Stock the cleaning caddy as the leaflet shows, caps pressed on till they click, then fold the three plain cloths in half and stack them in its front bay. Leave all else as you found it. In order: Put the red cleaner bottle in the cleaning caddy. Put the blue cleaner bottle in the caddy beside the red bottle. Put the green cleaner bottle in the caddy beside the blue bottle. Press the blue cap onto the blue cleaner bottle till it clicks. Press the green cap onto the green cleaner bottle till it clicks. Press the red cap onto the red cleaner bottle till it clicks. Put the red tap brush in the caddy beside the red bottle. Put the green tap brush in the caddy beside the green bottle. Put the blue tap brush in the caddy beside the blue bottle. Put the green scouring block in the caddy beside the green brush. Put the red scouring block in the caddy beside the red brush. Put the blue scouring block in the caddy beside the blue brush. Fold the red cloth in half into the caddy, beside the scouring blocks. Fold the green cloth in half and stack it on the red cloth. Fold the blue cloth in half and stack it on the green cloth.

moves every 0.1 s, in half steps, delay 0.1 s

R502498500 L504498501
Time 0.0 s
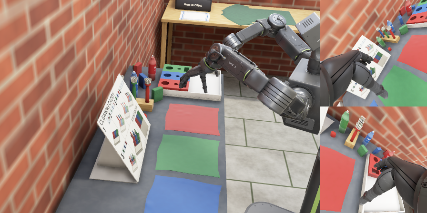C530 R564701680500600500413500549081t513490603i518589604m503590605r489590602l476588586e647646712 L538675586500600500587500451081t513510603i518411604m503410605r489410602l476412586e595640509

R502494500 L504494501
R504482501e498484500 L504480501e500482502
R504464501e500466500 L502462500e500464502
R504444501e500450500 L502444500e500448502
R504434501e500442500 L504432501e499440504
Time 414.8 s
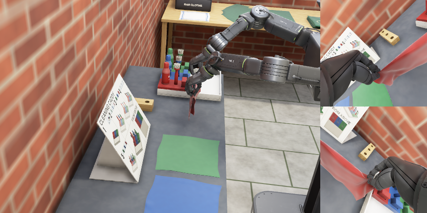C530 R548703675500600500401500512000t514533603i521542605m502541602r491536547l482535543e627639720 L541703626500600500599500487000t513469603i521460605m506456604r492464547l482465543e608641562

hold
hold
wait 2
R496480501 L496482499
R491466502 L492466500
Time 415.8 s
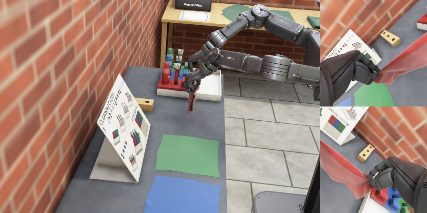C530 R546699675500600500401500512000t514533603i521542605m502541602r491536547l482535543e628637720 L540699626500600500599500487000t513469603i521460605m502457604r492464547l482465543e608640562

hold
hold
hold
hold
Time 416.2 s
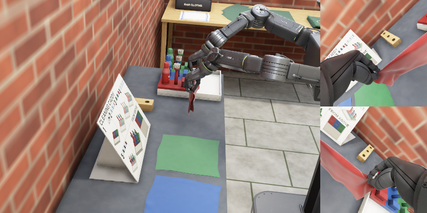C530 R546698675500600500401500512000t514533603i521542605m502541602r491536547l482535543e628637720 L539698626500600500599500487000t513469603i521460605m502457604r492464547l482465543e608640563

hold
hold
hold
B500498500
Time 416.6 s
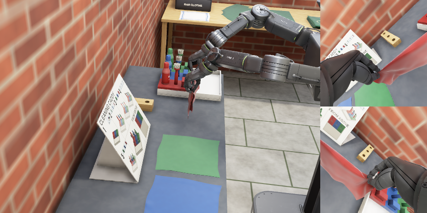C530 R546698675500600500401500512000t514533603i521542605m502541602r491536547l482535543e628637720 L540698626500600500599500487000t513469603i521460605m502457604r492464547l482465543e608640563

B500492500
B500482500
B500472500
B500462500
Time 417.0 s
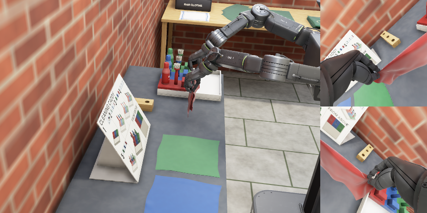C530 R546698677500600500401500512000t514533603i521542605m502541602r491536547l482535543e628637723 L540698628500600500599500487000t513469603i521460605m502457604r492464547l482465543e608640566

B500454500
B500446500
B500441499
B501436499
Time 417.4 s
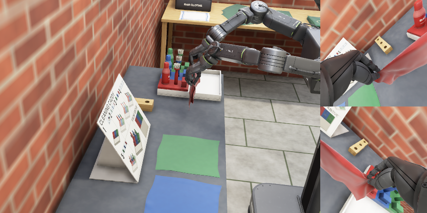C530 R549698697500600500401500512000t514533603i521542605m502541602r491536547l482535543e630637742 L542698647500600500599500487000t513469603i521460605m502457604r492464547l482465543e610640584

B501433500
B500432500
B500433500
B500435499
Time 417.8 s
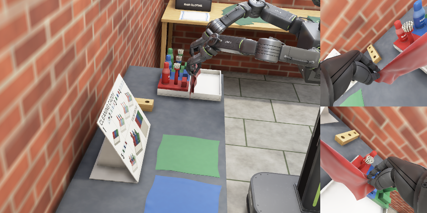C530 R552698725500600500401500512000t514533603i521542605m502541602r491536547l482535543e633637769 L545698675500600500599500487000t513469603i521460605m502457604r492464547l482465543e614640612

B500438500
B500443500
B500450500
B500458499
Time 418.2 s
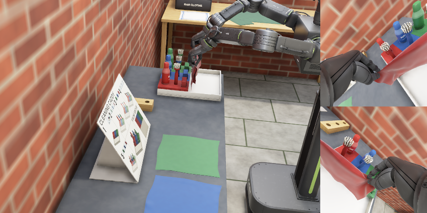C530 R555698751500600499401500512000t514533603i521542605m502541602r491536547l482535543e636637795 L548698701500600499599500487000t513469603i521460605m502457604r492464547l482465543e617640638

B500467499
B501476500
B500487500
hold
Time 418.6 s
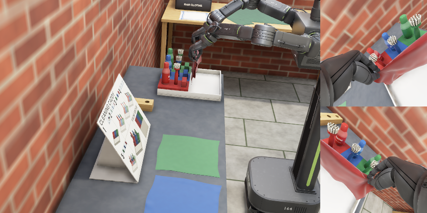C530 R557698766500600499401500512000t514533603i521542605m502541602r491536547l482535543e638637809 L550698716500600499599500487000t513469603i521460605m502457604r492464547l482465543e618640652

hold
hold
hold
hold
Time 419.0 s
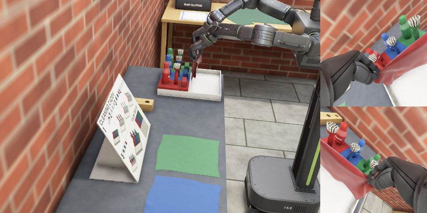C530 R557698766500600500401500512000t514533603i521542605m502541602r491536547l482535543e638637811 L550698716500600500599500487000t513469603i521460605m502457604r492464547l482465543e618640653

hold
hold
hold
hold
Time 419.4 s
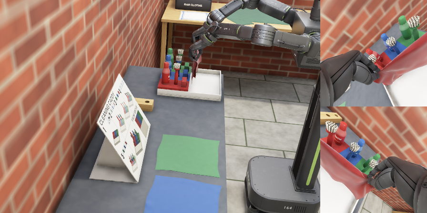C530 R557698767500600500401500513000t514533603i521542605m502541602r491536547l482535543e639637811 L550698717500600500599500487000t513469603i521460605m502457604r492464547l482465543e618640653

hold
hold
hold
hold
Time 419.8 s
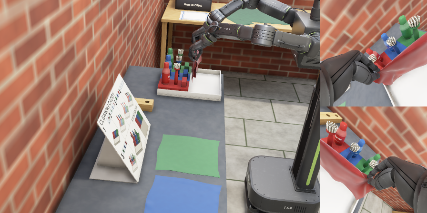C530 R557698766500600500401500513000t514533603i521542605m502541602r491536547l482535543e638637811 L550698717500600500599500487000t513469603i521460605m502457604r492464547l482465543e618640653

hold
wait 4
R500508498 L500508498
R499518496 L501518496
R497532493 L497532493
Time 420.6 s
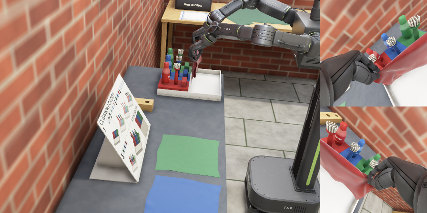C530 R557699766500600500401500513000t514533603i521542605m502541602r491536547l482535543e638637811 L550699717500600500599500487000t513469603i521460605m502457604r492464547l482465543e618640653

R496542491 L496542491
R496550489 L498550489
R500552490 L504552489500498500500
R512552490502500502500 L515550489502498502500
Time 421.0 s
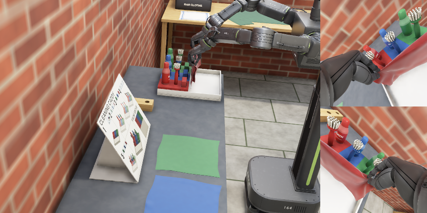C530 R556705765500600500401500512000t514533603i521542605m502541602r491536547l482535543e637641809 L549706715500600500599500487000t513469603i521460605m502457604r492464547l482465543e618643653

R524548491501500504500 L526546491501498504500
R535544491501500506500e500512508 L536542493501500506500e503512486
R540538492501500506500e504510511 L540538492501500506500
R542538495e504510511 L542538495
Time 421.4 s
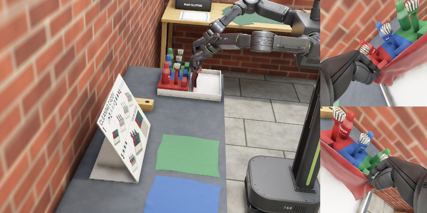C530 R559713764498600500401498512000t514533603i521542605m502541602r491536547l482535543e636644809 L553713714498600500599502488000t513469603i521460605m502457604r492464547l482465543e618646651

R542538495e504512511 L542540495
R542540495e502514509 L540540494500500498500
R540542494498500498500 L540542494
R540542496 L540542494
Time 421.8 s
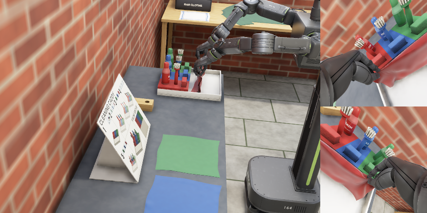C530 R565719763496600501401496512000t514533603i521542605m502541602r491536547l482535543e637645811 L559719713497600500599503488000t513469603i521460605m502457604r492464547l482465543e618648648

R540542496 L540540494
R540542496500500498500 L540540494498500498500
R540542494500500498500 L540542494
R540542494 L540542496
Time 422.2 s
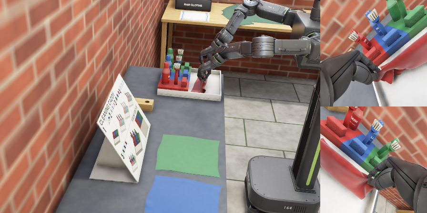C530 R571726762498600500401498512000t514533603i521542605m502541602r491536547l482535543e637648813 L565726712498600500599502488000t513469603i521460605m502457604r492464547l482465543e618651646

R540542494500500498500 L540542496500500498500e498520500
R540542496 L540540496500500498500
R540542494498500498500 L540540496
R540542494498500498500 L540542494500500498500
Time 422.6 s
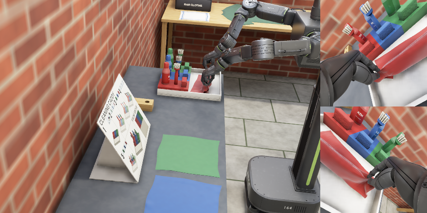C530 R577733761499600500401499512000t514533603i521542605m502541602r491536547l482535543e637652814 L570733712499600500599501488000t513469603i521460605m502457604r492464547l482465543e618654645

R540540496 L540542494
R538538496 L538538494
R536532495 L536532495
R532524494 L531524496
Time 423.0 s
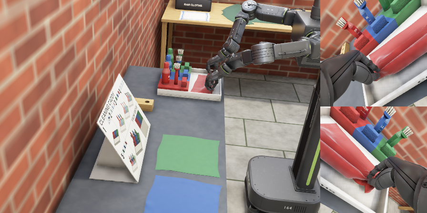C530 R582739761499600500401499512000t514533603i521542605m502541602r491536547l482535543e638656815 L576739711500600500599500488000t513469603i521460605m502457604r492464547l482465543e619658644

R525516497 L523516497
R517510497 L517510497
R511506498500500498500
hold
